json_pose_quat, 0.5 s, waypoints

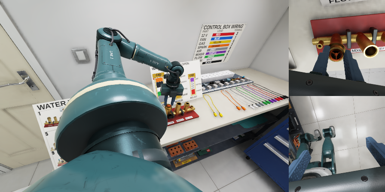R 308 -280 368, 0 0 -100, 0 -100 0, 110. L 338 454 131, 0 -1 -100, 94 -34 0, 28. Base. Head 71 38. Camera 58 82 533, 26 74 -62, 95 -33 0
{"right": {"position": [0.308, -0.280, 0.368], "rotation": [0.000, -1.000, 0.000, 0.000], "gripper": 0.110}, "left": {"position": [0.338, 0.454, 0.131], "rotation": [0.002, 0.817, 0.576, -0.003], "gripper": 0.028}, "base": [0.000, 0.000, 0.000], "head": [1.238, 0.667]}

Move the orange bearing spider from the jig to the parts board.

{"right": {"position": [0.309, -0.280, 0.367]}, "left": {"position": [0.338, 0.454, 0.129], "rotation": [0.004, 0.820, 0.572, -0.002], "gripper": 0.015}, "base": [0.000, 0.000, -0.001], "head": [1.224, 0.667]}
